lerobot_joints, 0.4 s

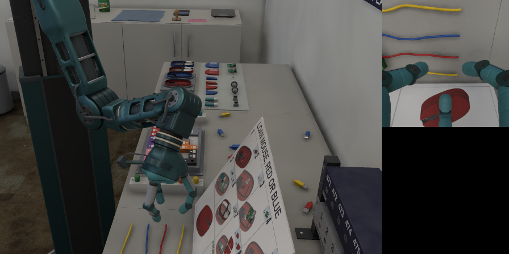R joints -38 15 100 -42 -108 -105, 418 176 82, 0 1 -100, -61 79 0, 54, tips 0 -35 152, 30 17 152, -31 18 152. Torso joints 724. Base. Camera 1135 -20 687, -83 29 -47, 33 94 0
{"j1.pos": -38.0, "j2.pos": 14.6, "j3.pos": 99.6, "j4.pos": -42.3, "j5.pos": -108.4, "j6.pos": -105.2, "grip.pos": 36, "thumb_x.pos": 0.0, "thumb_y.pos": -35.1, "thumb_z.pos": 152.4, "index_x.pos": 30.2, "index_y.pos": 17.4, "index_z.pos": 152.2, "middle_x.pos": -30.6, "middle_y.pos": 17.7, "middle_z.pos": 152.3, "t1.pos": 724.5, "forward.pos": 0.0, "left.pos": 0.0, "turn_left.pos": 0.0}

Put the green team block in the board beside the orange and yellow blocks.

{"j1.pos": -25.2, "j2.pos": 26.4, "j3.pos": 79.5, "j4.pos": -42.2, "j5.pos": -110.1, "j6.pos": -91.8, "grip.pos": 36, "thumb_x.pos": 0.0, "thumb_y.pos": -35.1, "thumb_z.pos": 152.4, "index_x.pos": 30.4, "index_y.pos": 17.3, "index_z.pos": 152.2, "middle_x.pos": -30.7, "middle_y.pos": 17.8, "middle_z.pos": 152.2, "t1.pos": 724.5, "forward.pos": 0.0, "left.pos": 0.0, "turn_left.pos": 0.0}
